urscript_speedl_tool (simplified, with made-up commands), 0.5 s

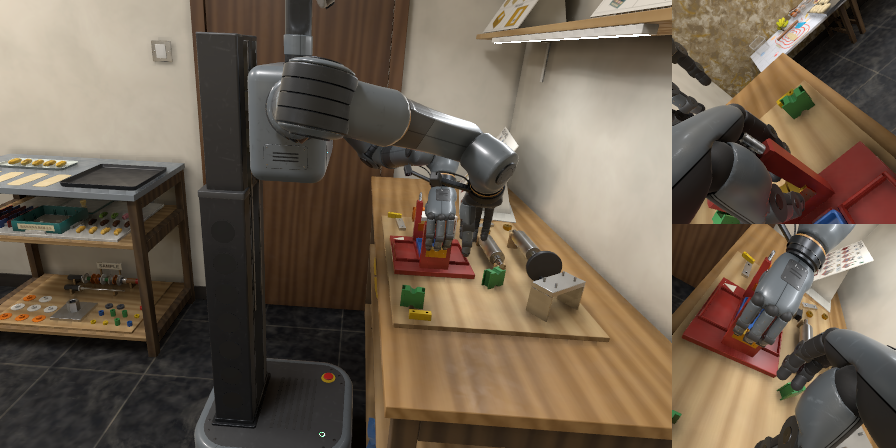R 289 360 839, 1 100 1, 32 -1 95, 62, tips 17 7 124, 27 85 125, 6 85 125, -16 86 121. L 256 434 999, 0 100 -1, 12 1 99, 22, tips 17 -28 124, 25 -67 125, 6 -65 125, -14 -64 121. Base. Camera 1283, 2 37 93, 100 -4 0

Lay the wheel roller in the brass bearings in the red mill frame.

right: speedl(in_tool([-0.005, 0.012, 0.003, 0.00, 0.00, 0.05]), a=5)
right: rq_move(96)
right: set_thumb([0.000, 0.003, -0.002])
right: set_index([-0.001, 0.000, 0.000])
right: set_middle([0.000, 0.001, 0.000])
right: set_ring([0.000, 0.000, 0.000])
left: speedl(in_tool([-0.001, 0.000, -0.132, 0.00, 0.00, 0.00]), a=5)
left: rq_move(174)
left: set_thumb([0.000, 0.006, 0.000])
left: set_index([0.000, -0.004, 0.000])
left: set_middle([0.000, -0.008, 0.000])
left: set_ring([0.000, -0.010, 0.000])
set_base([0.000, 0.000, 0.000])
